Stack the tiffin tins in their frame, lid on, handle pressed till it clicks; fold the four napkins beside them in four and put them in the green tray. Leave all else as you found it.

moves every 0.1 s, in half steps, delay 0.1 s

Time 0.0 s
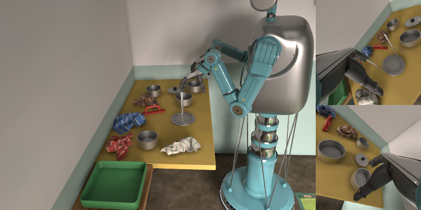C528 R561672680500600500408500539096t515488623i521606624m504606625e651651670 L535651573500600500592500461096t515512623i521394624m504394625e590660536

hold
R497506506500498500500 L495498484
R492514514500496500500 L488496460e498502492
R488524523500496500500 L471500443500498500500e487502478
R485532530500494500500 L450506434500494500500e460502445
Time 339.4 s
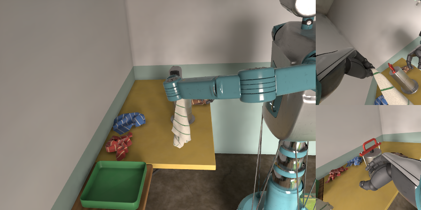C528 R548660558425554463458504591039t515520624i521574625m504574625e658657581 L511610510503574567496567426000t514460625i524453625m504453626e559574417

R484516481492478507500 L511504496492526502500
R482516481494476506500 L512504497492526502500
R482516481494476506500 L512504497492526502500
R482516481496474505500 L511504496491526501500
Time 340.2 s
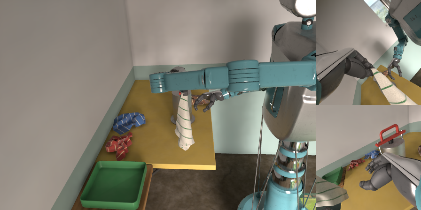C528 R541666548439544434428504569039t515520624i521574625m504574625e653654595 L517612508524582552465557426000t514460625i524453625m504452626e554573432

R483514482500474507500 L510504497492524502500
R485512486500478507500 L508502498494520501500
R489508490500484504500 L506502499496514500500
R495504496501492502500 L504502500498508501500
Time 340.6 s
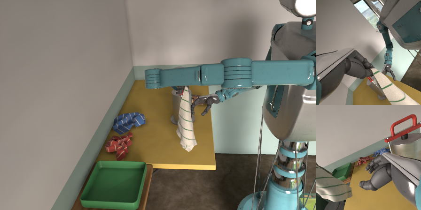C528 R537669544449541424417501556039t515520624i521574625m504574625e646651603 L519613507530585544452553430000t513460625i524453625m504452626e552575440

hold
hold
hold
hold
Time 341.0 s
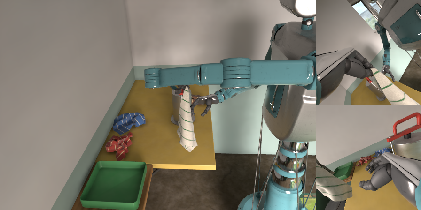C528 R537670544450541423416500554039t515520624i521574625m504574625e644651604 L519613506531585543450553431000t513460625i524453625m504452626e552575442

hold
hold
hold
hold
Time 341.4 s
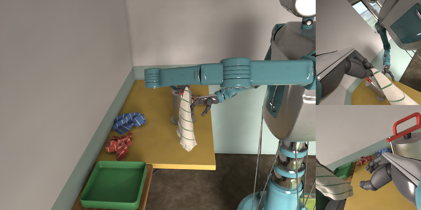C528 R537669544450541423416500554039t515520624i521574625m504574625e644651604 L519613506531585543451553431000t513460625i524453625m504452626e552575442

hold
hold
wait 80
R482492485498498501500t500498500i500501500m500501500e476500498
R463482469498496501500t500497500i500502500m500502500e450502490
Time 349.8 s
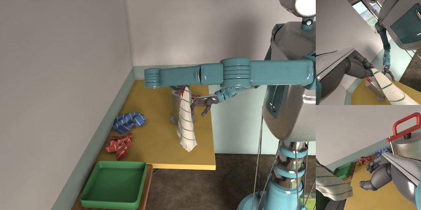C528 R537670544450541423416500554039t515520624i521574625m504574625e644651604 L519613506531585543451553431000t513460625i524453625m504452626e552575442

R443476455498494501500t500492500i500507500m500507500e429502482
R432476447497490502500t500498500i500502500m500502500e413498479
R427480448497488502500t500494500i500506500m500506500e410490481
R430486456497486502500t500499500i500502500m500502500
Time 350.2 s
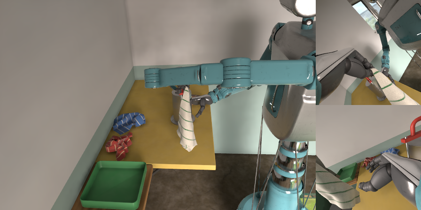C528 R526665535454538420414500550049t515515625i521579625m504579625e630651601 L519613506531585543451553431000t513460625i524453625m504452626e552575442

R433490465495484503500t500493500i500507500m500507500
R437492472494482501500t500498500i500501500m500501500
R438494474494482501500t500493500i500506500m500506500
R442496472494480501500t500498500i500502500m500502500
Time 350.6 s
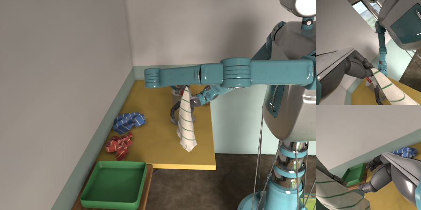C528 R512662526463535414408500540058t515510625i521583626m504583625e612645599 L519613506531585542451553431000t513460625i524453625m504452626e552575442

R451498468494476501500t500493500i500507500m500507500
R461498465495476503500t500489500i500511500m500511500
R470500464497476502500
R477502465496478500500
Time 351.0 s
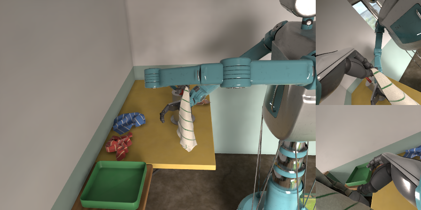C528 R502662519477530407403500524071t515504625i521590626m504590626e594633598 L519613506531585542451553431000t513460625i524453625m504452626e552575442

R484502472497482499500
R490500478500486500500
R496500489500492500500
hold
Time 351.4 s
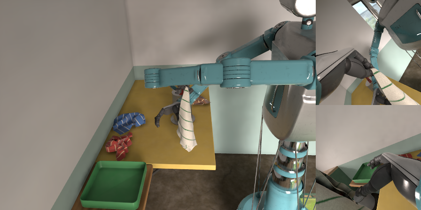C528 R498662513491528404400500510084t515497625i521596626m504596625e583622592 L519613506531585543451553431000t513460625i524453625m504452626e552575442

hold
R500500500
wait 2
R501500495
R502500487
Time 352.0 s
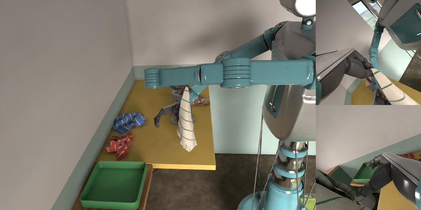C528 R498662512492527404400500509084t515497625i521596626m504596625e582622591 L519613506531585543451553431000t513460625i524453625m504452626e552575442

R502500480
R503502477
R504502475
R504502475
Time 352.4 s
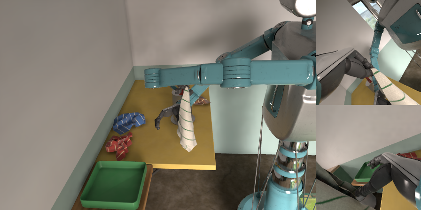C528 R499662508492527404400500509084t515497625i521596626m504596625e582623589 L519613506531585543451553431000t513460625i524453625m504452626e552575442

R502502476
R503502477
R502504480
R504504486t500502500i500498500m500497500
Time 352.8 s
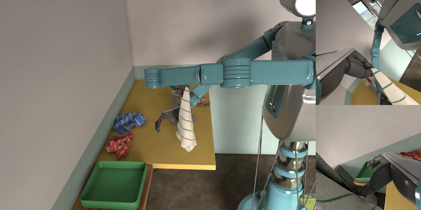C528 R499662503492527404400500509084t515497625i521596626m504596625e582624585 L519613506531585543451553431000t513460625i524453625m504452626e552575442

R504500491t500504500i500496500m500495500
R507500496t500507500i500493500m500493500
R508500498t500511500i500490500
R509500499t500511500i500489500m500493500
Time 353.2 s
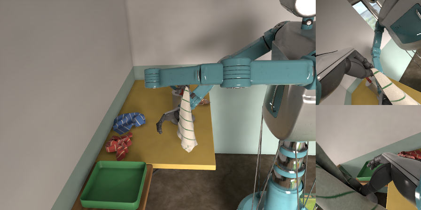C528 R501663501492527404400500509074t515502625i521591626m504591625e582625584 L519613506531585543451553431000t513460625i524453625m504452626e552575442

R507500500t500510500i500489500m500490500
R507500500t500500499i500500499m500499500
R509500499t500505500i500497500m500497500
R512500500t500502500i500496500m500496500
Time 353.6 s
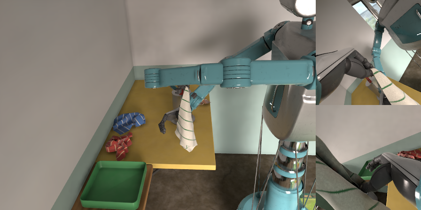C528 R502663501492527404400500509057t515511624i521582625m504584625e584627586 L519613506531585543451553431000t513460625i524453625m504452626e552575442

R512500500t500508500i500488500m500489500
R513500499t500511500i500488500m500488500
R513500499t500511500i500488500m500488500
R513500499t500503500i500495500m500495500
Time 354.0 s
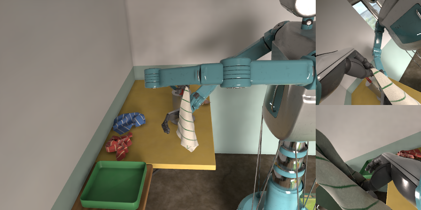C528 R505663501492528404400500509037t515520625i521571625m504574626e586629587 L519613506531585543451553431000t513460625i524453625m504452626e552575442

R513500499t500503500i500495500m500494500
R513500499t500504500i500494500m500494500
R509500499
Rt500505500i500494500m500494500
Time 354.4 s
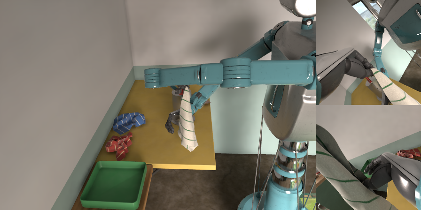C528 R508663501492527404400500509025t515525625i521563626m504566626e588631589 L519613506531585543451553431000t513460625i524453625m504452626e552575442

Rt500505500i500494500m500494500
Rt500505500i500494500m500494500
Rt500505500i500494500m500494500
Rt500506500i500494500m500494500
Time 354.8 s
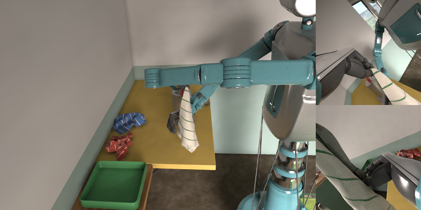C528 R508663501492527404400500509012t515530625i521556626m504559626e588631589 L519613506531585543451553431000t513460625i524453625m504452626e552575442

Rt500506500i500494500m500494500
Rt500506500i500493499m500494500
Rt500506499i500494498m500494499
Rt500506500m500494500
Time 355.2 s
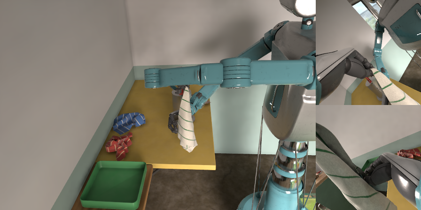C528 R508663501492527404400500509000t515536625i521550626m504552626e588631589 L519613506531585543451553431000t513460625i524453625m504452626e552575442

Rt500507499m500495499
Rt500506498m500499499
Rt501513496i498491497m501496498
Rt501518493i498487495m501494497
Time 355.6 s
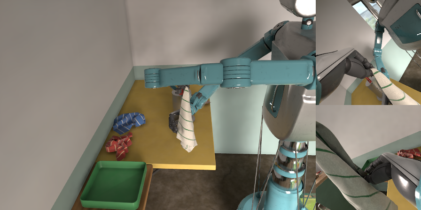C528 R508663501492527404400500509000t515537625i522551626m504548625e588631589 L519613506531585543451553431000t513460625i524453625m504452626e552575442

Rt502519493i498486494
hold
hold
hold
hold
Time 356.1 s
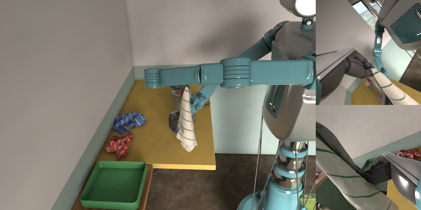C528 R508663501492527404400500509000t514539625i523549625m504547626e588631589 L519613506531585543451553431000t513460625i524453625m504452626e552575442

hold
hold
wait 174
L500500500498502501500
R501498506506502503500 L502500499494512506500
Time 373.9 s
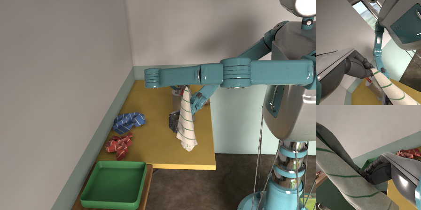C528 R508663501492527404400500509000t514539625i523549625m504547626e588631589 L519613506531585542450553431000t513460625i524453625m504452626e552575442

R500496512510502506500 L503502498489522513500
R500496516513504506500 L503504498487526517500
R500496516513504506500 L503504498485528518500
R502496515513504506500 L502504496485528518500
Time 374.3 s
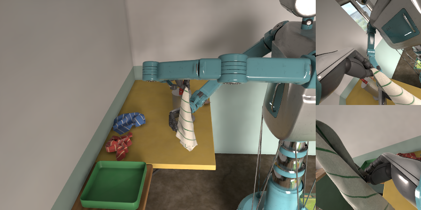C528 R508662503488535407401496511000t514539625i523549625m504547626e590632591 L520614505528591531435542436000t513460625i524453625m504452626e551575449

R500494516513504506500 L505504497485528518500
R501494513513504506500 L505506497484528516500
R501494513513504506500 L505506497484528516500
R500496516513504506500 L505506497485528518500
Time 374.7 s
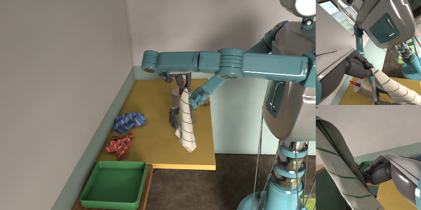C528 R508662506484543411401490513000t514539625i523549625m504547625e592633594 L520615504521596516419526448000t513460625i524453625m504452626e552574460

R500496516513504506500 L505504497485528518500
R504496514513504506500 L503506498491528517500
R504496514512504505500 L503504498497528515500
R504496514512504505500 L503504498500528516500
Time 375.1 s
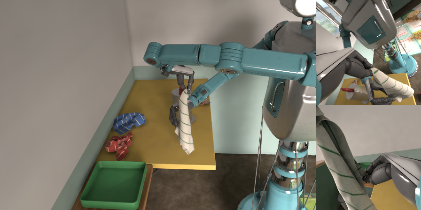C528 R508661510479550416402484515000t514539625i523549625m504547625e594634596 L521617503510599505407511465000t512460625i524453625m504451626e553572465

R505496513510504506500 L502504496500528516500
R505498513511504507500e507500512 L502504496500528516500
R505498513512504505500e504496511 L502504496499528514500
R504496514512504505500 L502506496499528514500e501488486
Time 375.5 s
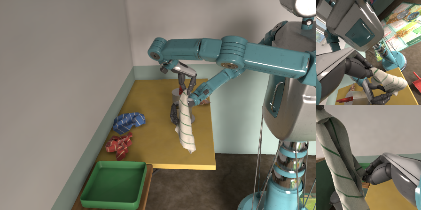C528 R509661513474557422404479516000t514539625i523549625m504547625e596635598 L521618502499600504401500485000t512460625i524453624m504451627e554566464

R505496516512504505500 L503504498500530516500
R506496515510502506500 L503504498500528516500
R505496513511502507500 L503504498500528516500
R505498513513504506500 L502506496500528516500
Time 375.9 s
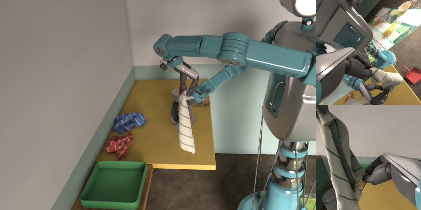C528 R510660517470562427405474517000t514539625i523549625m504547625e597635600 L521619502489599505401488506000t512460625i524453624m504451627e555562461

R504498514512504505500 L502504496500528516500
R504498514512504505500 L502504496499528514500
R505496513510504506500 L502504496499530514500
R506498515510504506500 L504504495500530516500
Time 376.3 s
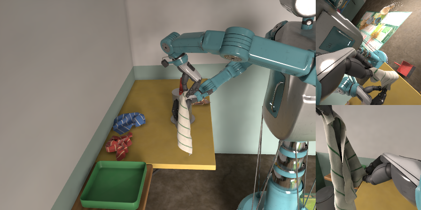C528 R511659520465567434407469517000t514539625i523549625m504547625e599635601 L521620501479597509407477527000t512459625i524454624m504451627e556558458

R506496515512504505500 L504506495502528515500
R505494513512504505500 L502506496501530509500
R508492514512504505500 L498506497501532502500
R508494514512504505500 L498506497500532500500
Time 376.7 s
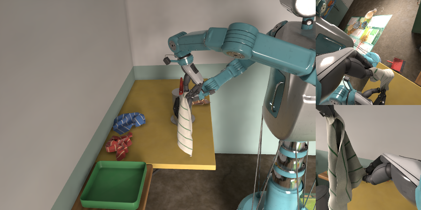C528 R512659523461571441408464517000t514539625i523549625m504547625e600635603 L521621500473595515417469547000t512459625i524454624m504450627e557554454

R508492514511502507500 L500508496501532502500
R508492514511502507500 L500506496501534502500
R508492514510504506500 L500506496502532499500
L499504498500518500500
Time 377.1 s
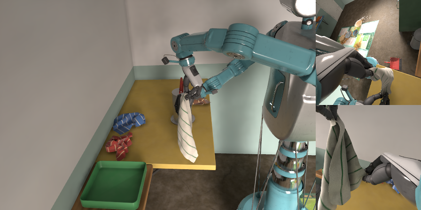C528 R514657527456574448411458516000t514539625i523549625m504547625e602635605 L521622500477595522432468566000t512459625i524454624m504450627e557554453

R501500502503500501500 L500502500500506500500
R500500500
hold
hold
